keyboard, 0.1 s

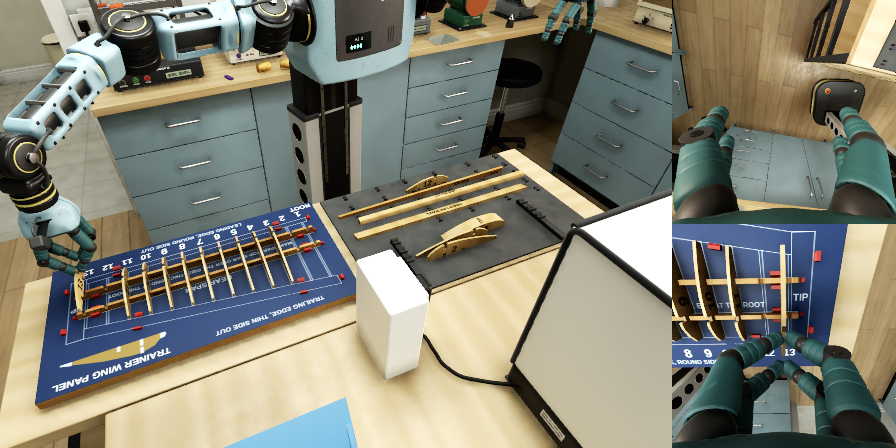R -482 533 527, 1 100 0, -93 1 -37, 0, tips 18 -7 130, 19 7 131, -19 4 130, -19 -5 130. L 597 371 1166, 0 100 0, -83 0 -55, 112, tips 19 66 131, 19 -66 131, -19 -66 131, -19 66 131. Base. Camera 1482, -2 66 75, 100 3 0

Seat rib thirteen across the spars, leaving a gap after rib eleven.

R> a2 f5 s1
